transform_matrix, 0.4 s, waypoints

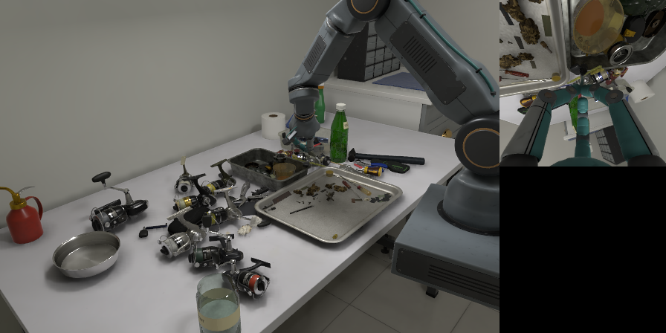R 594 -217 127, 20 -46 -87, 74 -51 44, 7, tips 0 -10 147, 6 1 145, -16 9 146. Camera 23 885 619, 53 -74 -41, -82 -57 -4
matrix: 0.645 0.737 0.203 0.594 0.727 -0.511 -0.458 -0.217 -0.234 0.443 -0.865 0.127; gripper: 0.007; thumb: 0.000 -0.010 0.147; index: 0.006 0.001 0.145; middle: -0.016 0.009 0.146

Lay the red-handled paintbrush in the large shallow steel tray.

matrix: 0.533 0.836 0.131 0.472 0.775 -0.421 -0.471 -0.120 -0.338 0.353 -0.872 0.116; gripper: 0.004; thumb: 0.000 -0.008 0.146; index: 0.001 -0.004 0.141; middle: -0.015 0.009 0.147
